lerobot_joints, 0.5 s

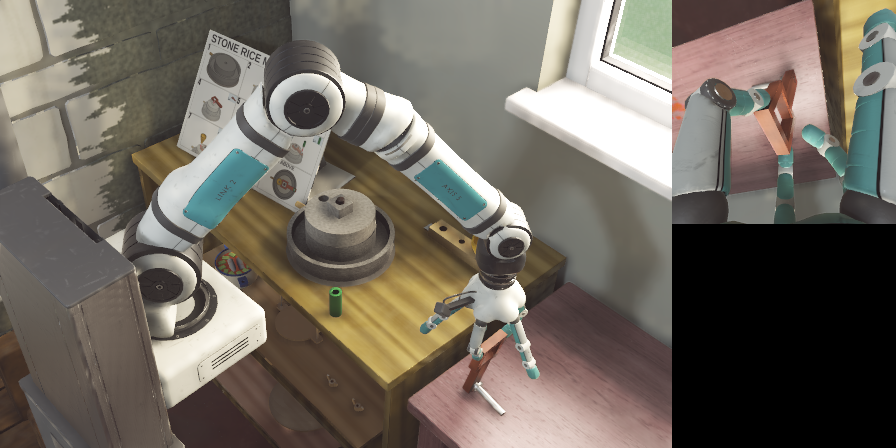R joints 39 32 106 0 43 -55, 469 -325 104, 0 0 -100, 96 28 0, 54, tips 0 -36 146, 100 -33 140, 16 23 143, -22 35 147, -97 -32 142. Torso joints 682. Base. Camera -381 -832 1199, 53 54 -66, 72 -70 0
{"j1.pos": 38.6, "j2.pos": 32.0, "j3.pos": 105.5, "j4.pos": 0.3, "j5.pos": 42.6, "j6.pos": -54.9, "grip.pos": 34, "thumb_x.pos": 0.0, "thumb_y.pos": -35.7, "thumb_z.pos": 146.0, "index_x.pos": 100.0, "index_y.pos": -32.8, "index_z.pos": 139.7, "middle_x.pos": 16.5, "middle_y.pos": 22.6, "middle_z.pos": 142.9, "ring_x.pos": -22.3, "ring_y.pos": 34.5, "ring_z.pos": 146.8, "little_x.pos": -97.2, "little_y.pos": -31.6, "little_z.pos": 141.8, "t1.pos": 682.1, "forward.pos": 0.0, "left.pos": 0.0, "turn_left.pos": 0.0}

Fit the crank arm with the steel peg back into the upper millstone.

{"j1.pos": 38.7, "j2.pos": 27.4, "j3.pos": 104.9, "j4.pos": 0.3, "j5.pos": 47.8, "j6.pos": -54.9, "grip.pos": 25, "thumb_x.pos": 0.0, "thumb_y.pos": -25.1, "thumb_z.pos": 141.7, "index_x.pos": 100.0, "index_y.pos": -32.3, "index_z.pos": 140.6, "middle_x.pos": 16.3, "middle_y.pos": 22.2, "middle_z.pos": 142.8, "ring_x.pos": -15.9, "ring_y.pos": 19.4, "ring_z.pos": 142.1, "little_x.pos": -100.1, "little_y.pos": -32.5, "little_z.pos": 139.9, "t1.pos": 682.2, "forward.pos": 0.0, "left.pos": 0.0, "turn_left.pos": 0.0}
